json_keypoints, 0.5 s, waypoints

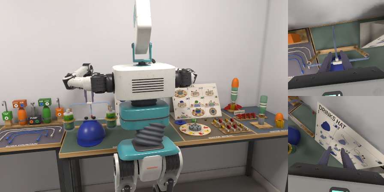R 549 -96 256, 36 21 -91, 51 -86 0, 42. L 588 309 205, 0 0 -100, -4 -100 0, 36. Base. Camera -1192 276 693, 94 -21 -26, -22 -97 -1
{"right": {"points": [505.1, -121.4, 364.5, 533.0, -69.4, 255.6, 564.1, -122.4, 255.5]}, "left": {"points": [588.2, 309.5, 325.4, 587.2, 281.3, 205.4, 589.4, 337.5, 205.4]}, "base": [0.0, 0.0, 0.000]}

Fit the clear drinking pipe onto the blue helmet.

{"right": {"points": [504.8, -121.4, 364.6, 532.7, -69.4, 255.7, 563.8, -122.4, 255.7]}, "left": {"points": [588.4, 309.4, 314.4, 588.3, 299.2, 194.4, 589.0, 319.5, 194.4]}, "base": [-0.1, 0.1, 0.000]}
